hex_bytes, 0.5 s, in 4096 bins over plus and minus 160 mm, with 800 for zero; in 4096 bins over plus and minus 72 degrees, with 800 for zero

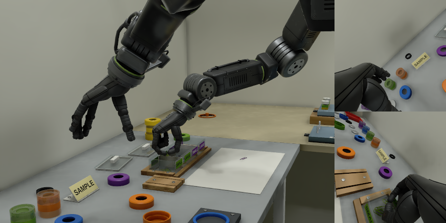R -11 345 1125, 0 98 -19, -98 -4 -20, 0, tips 15 31 90, 16 45 92, 6 38 54, -9 35 48, -18 35 44. L -117 204 813, 0 100 0, 92 0 -39, 81, tips 13 10 103, 18 -89 104, 3 -90 105, -11 -90 102, -24 -88 86. Camera 385, -1 20 98, 100 3 0

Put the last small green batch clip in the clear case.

7E57FA88E800800800FFF7F67E080B7FF80F8048017F38138027F181D8057F18148018057FE800800800000800800800800800800800800800800800800800800800
